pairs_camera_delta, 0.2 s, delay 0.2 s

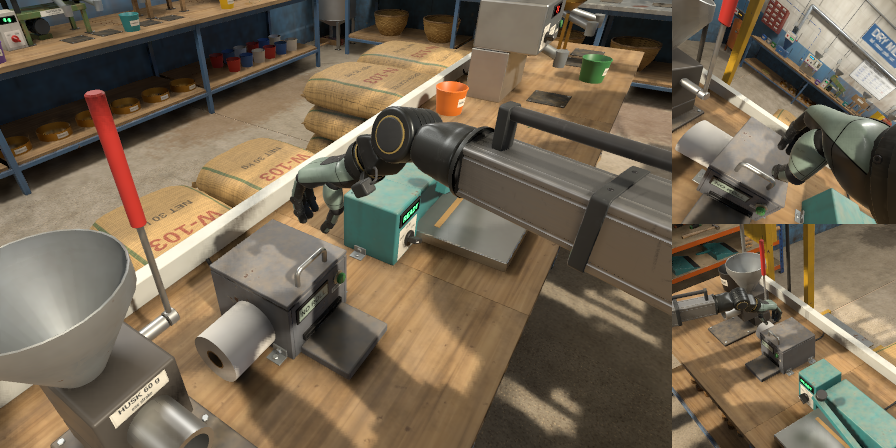R -34 -6 723, -13 74 66, -82 -46 35, 25, tips 15 27 125, 21 67 126, 4 67 125, -12 68 122. Camera 1407, -1 -81 -59

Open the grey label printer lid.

position x=-7 y=+34 z=+25 grip=+1 thumb thumb_x=+0 thumb_y=+0 thumb_z=+1 index index_x=+0 index_y=+0 index_z=+0 middle middle_x=+0 middle_y=+0 middle_z=+0 ring ring_x=+0 ring_y=+0 ring_z=+0
